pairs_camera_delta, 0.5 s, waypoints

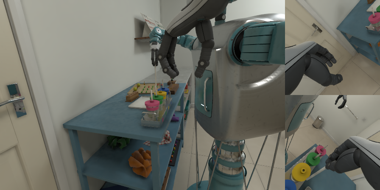R 82 -191 930, 4 99 16, -25 16 -95, 0, tips 15 41 125, 21 50 125, 4 56 126. L 91 -50 316, 7 96 28, 86 9 -51, 34, tips 15 -22 124, 21 -71 125, 5 -72 126. Base. Camera 378, -7 -96 -28

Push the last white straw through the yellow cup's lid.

R: position x=+19 y=+12 z=-27 rotation rx=-1.0 ry=-2.5 rz=-0.5 thumb thumb_x=+0 thumb_y=+4 thumb_z=-2 index index_x=+0 index_y=-1 index_z=+0 middle middle_x=+0 middle_y=-3 middle_z=-1 | L: position x=+0 y=+0 z=+0 grip=-1 thumb thumb_x=+0 thumb_y=+0 thumb_z=+0 index index_x=+0 index_y=+0 index_z=+1 middle middle_x=+0 middle_y=+0 middle_z=+0 | base forward=+0 left=+0 turn_left=+0.0
